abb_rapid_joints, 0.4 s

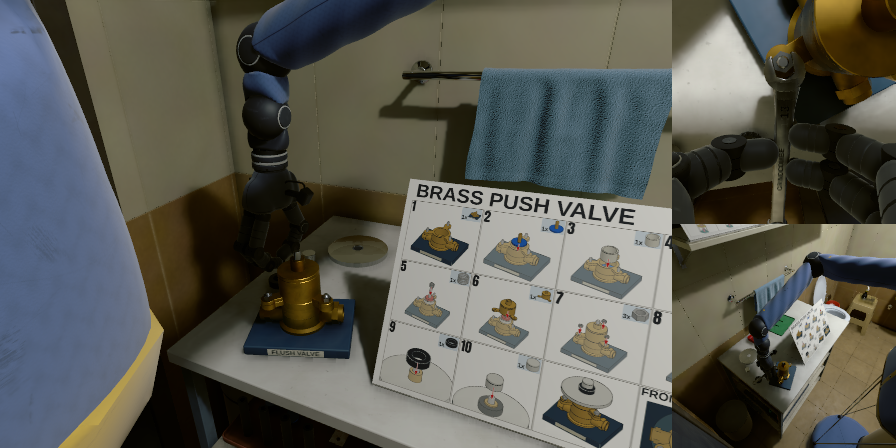R joints 84 10 -111 94 -68 -5 10, 671 97 884, -4 2 -100, -96 29 5, 6, tips 0 -16 159, 15 13 161, -15 12 160. Torso joints 873. Camera 69 -281 1276, 84 36 -42, 37 -93 -4
MoveAbsJ [83.6,10.5,-110.7,93.8,-67.6,-5.5,9.6], vmax, fine, tool0;
g_MoveTo 5.9;
Set_thumb [0.0,-15.8,159.2];
Set_index [15.2,12.7,160.7];
Set_middle [-15.2,12.4,160.4];
Set_torso [872.8];

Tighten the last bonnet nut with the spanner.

MoveAbsJ [83.2,11.5,-109.9,93.8,-67.8,-5.8,13.3], vmax, fine, tool0;
g_MoveTo 0.0;
Set_thumb [0.0,-5.1,152.7];
Set_index [15.2,4.6,156.1];
Set_middle [-15.2,3.3,155.9];
